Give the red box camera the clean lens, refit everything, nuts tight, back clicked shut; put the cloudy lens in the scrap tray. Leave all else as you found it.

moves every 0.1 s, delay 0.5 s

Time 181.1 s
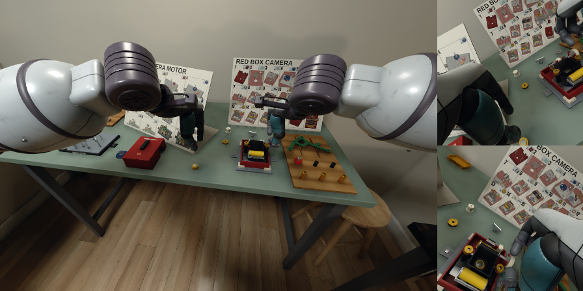C539 R543578358498600506512494599012t524535634i526580636m509555593e643531276 L482575348511599501473504404011t522464653i523420654m508446593e359552300 E509539

R506498500502496505500
hold
hold
hold
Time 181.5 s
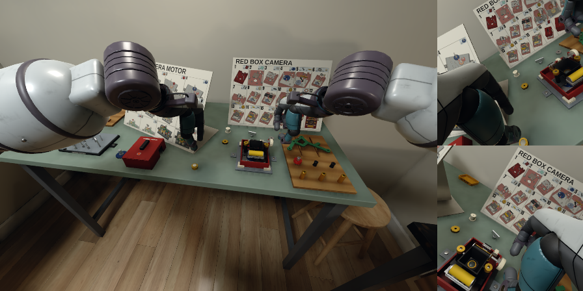C539 R548574358486598512500488599012t524535634i526580636m509555593e651534263 L482574348511599501473504404011t522464653i523420654m508446593e359552301 E509539

hold
hold
Rt500497504i498505506
Rt500486514i496518515
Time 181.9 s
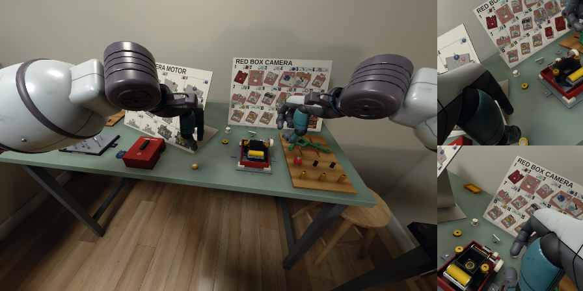C539 R550573358480597514495485599012t524535634i526580636m509555593e655536256 L482574348511599501473504404011t522464653i523420654m508446593e359552301 E509539

Rt502467520i496536518
Rt500462515i497541510
Rt500466505i500527503
Rt497482499i500513498
Rt497491498i500504499
hold
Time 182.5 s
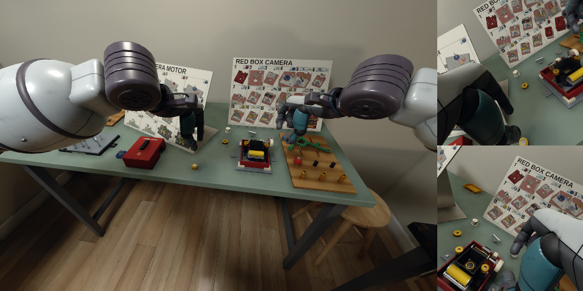C539 R550573358479597514496485599026t524527643i523592647m509555593e655536256 L482574348511599501473504404011t522464653i523420654m508446593e359552301 E509539

hold
R499501500501499501500t500506501i500496501 L508501504501501498500
R497502500503497503500t500509501i500492502 L518502508503503495500
R497503501503497504500t500512501i500490502 L528503512504505492500e510509507
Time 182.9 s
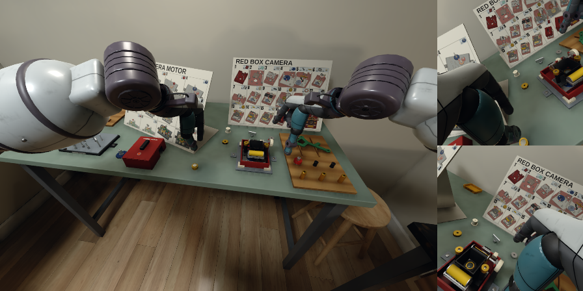C539 R550573358480597514496485599082t523489653i522626654m509555593e655536256 L482574348511599501473504404011t522464653i523420654m508446593e359552301 E509539

R498503501503497504500t500511500i500490500 L536503516505506490500e512513509
R498502501503497504500t500511500i500490500 L541504519506507489500e516518511
R498503501503497504500t500511500i500490500 L543505519506508488500e518522511
R498503501503497504500t500511500i500490500 L541505518506508488500e517522509
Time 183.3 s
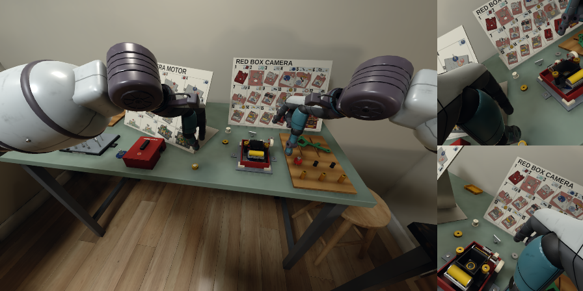C539 R549573358478596515495484599080t522490653i522626654m509555593e656536256 L484575349513599502472506404011t522464653i523420654m508446593e360553301 E509539

R497503501503497504500t500511500i500489500 L537505516505507489500e515520507
R497502501503497504500t500511500i500490500 L528503512504506491500
R497503500503497504500t500510500i500490500 L518502508503504493500
R497503500503497504500t499509500i500489500 L509501505
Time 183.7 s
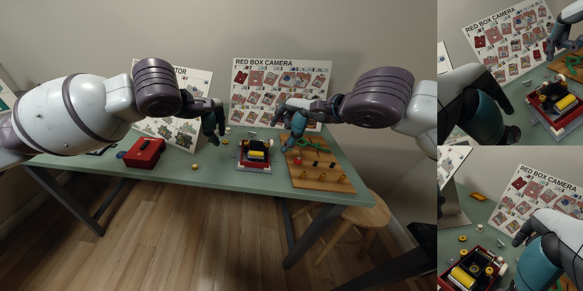C539 R548575359472594518491479597059t522504653i522613655m509555593e657539253 L501576357527596507465517408011t522464653i523420654m508446593e366559306 E509539

R498502501503497503500t500509500i501489500
Rt500509500i501489500
Rt500509500i501489500
R499500500500500501500t500509500i501494500
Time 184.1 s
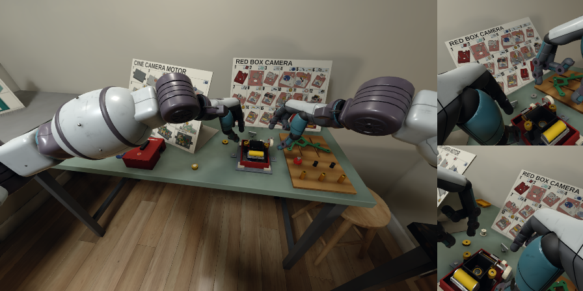C539 R546576359466592521488474596040t522517653i522600655m509555593e658541251 L516577363541591510459528413011t522464653i523420654m508446593e373566310 E509539

Rt500503500i500495500
Rt500504500i500498500
Rt500501499i500496499m500500499
Rt500502500i500499500m499500500
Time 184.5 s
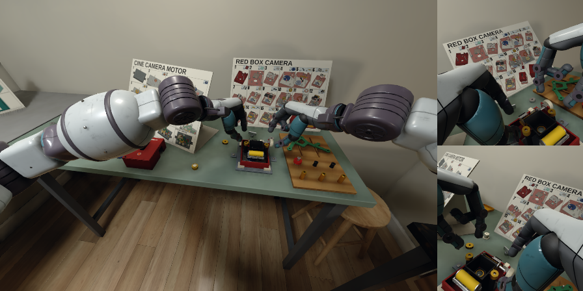C539 R545576360463590522486471594023t522528653i523587655m509555593e659543249 L517577364543590510459530414011t522464653i523420654m508446593e374568310 E509539

hold
hold
R498497503 L500505499
R494495505 L501510499
R490497508 L501511500500501500500
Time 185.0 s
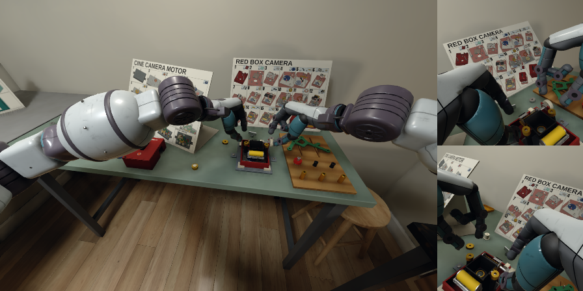C539 R545576360462590522486470594012t522535653i523580655m509555593e659543249 L517577364543590510459530414011t522464653i523420654m508446593e374568310 E509539

R488500509 L501509501
R489502508e494499513 L500506500
R493504505
R496507502
R499511500
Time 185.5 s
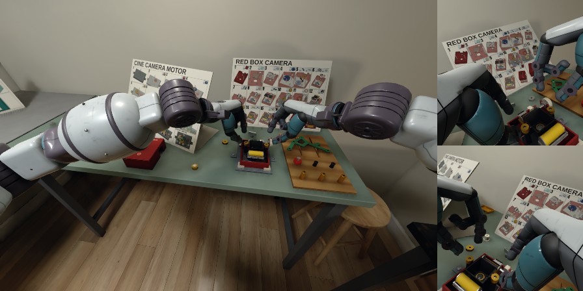C539 R544575361462590522486470594012t522535653i523580655m508555593e658543251 L517580364543590510459529414011t522464653i523420654m508446593e374569309 E509539

R500512500
R500511500
R500511501
hold
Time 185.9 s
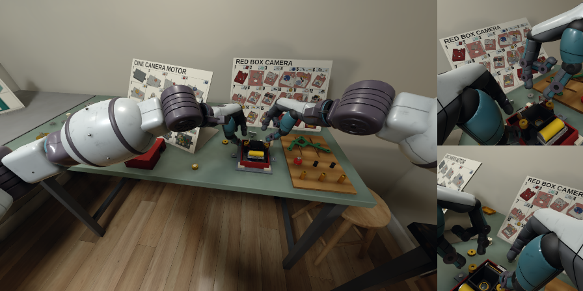C539 R540576364462590522486471594012t522535653i523580655m508555593e656543256 L517582364543590510458530414011t522464653i523420654m508446593e374571309 E509539

Rt498496501
Rt497496501
Rt497495501
hold
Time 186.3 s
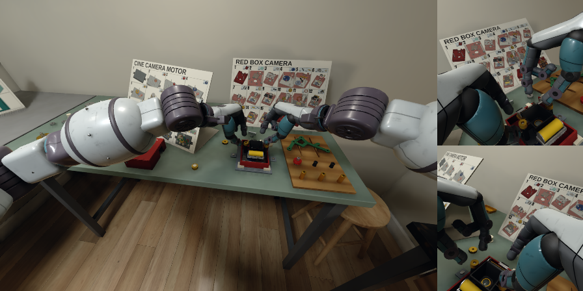C539 R539579364462590522486470594009t523538653i523580655m508555593e655545256 L517582364543590510458530414011t522464653i523420654m508446593e374571309 E509539

Rt496494501 L500501503
R499510502 L501502504
Rt496494501
Rt496493501
hold
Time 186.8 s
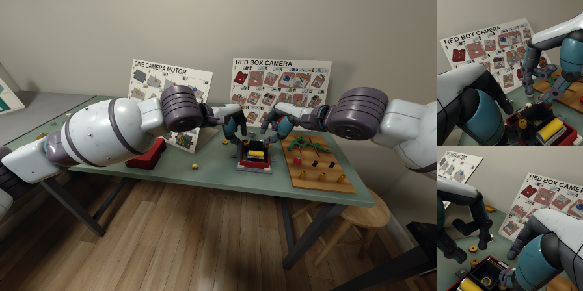C539 R540579364462590522486471595009t523538653i523580655m508555593e655545256 L517582364543590510458530414011t522464653i523420654m508446593e374571309 E509539

Rt496492502
L506501497
Rt495491502 L517502489
L520503491e515504510
L514503503e512501508
Rt495490502 L504501510e505499504
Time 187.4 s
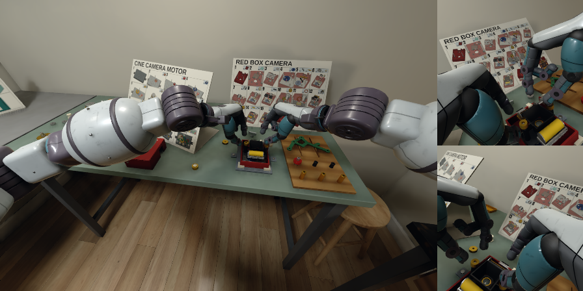C539 R540579364462590522486471595009t522538652i523580655m508555593e655545256 L518582364543590510458530414011t522464653i523420654m508446593e374571309 E509539

L496501509e497497499
Rt495489502 L492502508t499496500
L492502510
Rt495488501 L494502513t497493499
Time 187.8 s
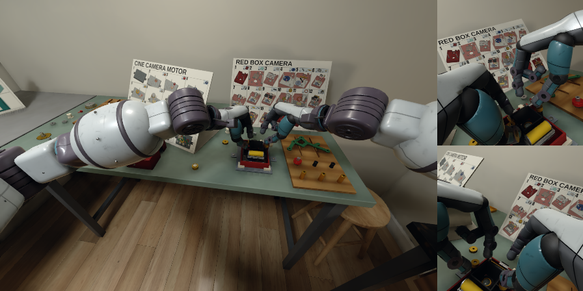C539 R539579364462590522486471595009t522538653i523580655m508555593e655545256 L523583361543590510458530414011t522464653i523420654m508446593e378572312 E509539

L498501514t497491498
Rt495487501 L503501513t498488498
L508501511t501488498
Rt496488502 L504500509
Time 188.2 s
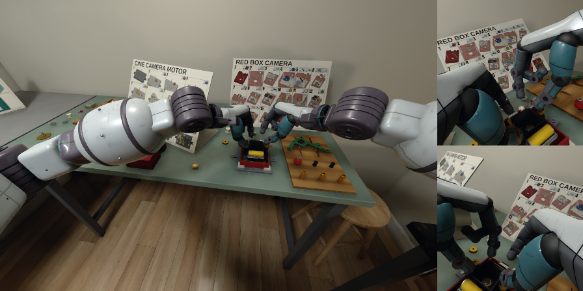C539 R539579364462590522486471594009t522538653i523580655m508555593e655545257 L523582363543590510458530414016t524469654i523420654m508446593e378571312 E509539

Rt496488502 L495498507t504495499
L487498499t502501500
Rt495487502 L486500486t501505501
Rt494487502 L497502479
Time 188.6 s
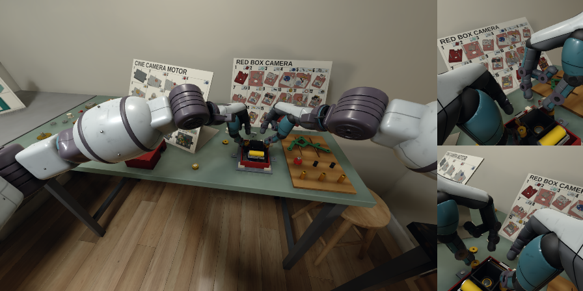C539 R540579364462590522486471594010t521537653i523580655m508555593e656545256 L522583367543590510458529414014t518467653i523420654m508446593e378571312 E509539

L514503480t500504501e507504504
L521504489e515504510
Rt496486502 L515503503e513502508
Rt495486502 L505503510e505500503
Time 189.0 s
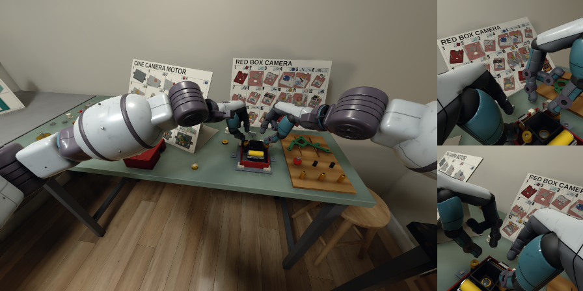C539 R539579364462590522486471595010t522537653i523580655m508555593e655545256 L520582369543590510458530414005t521458652i523419654m508446593e377571312 E509539

L496501509
L492502508
Rt495485502 L492503510t498495499
L494502513t496494498
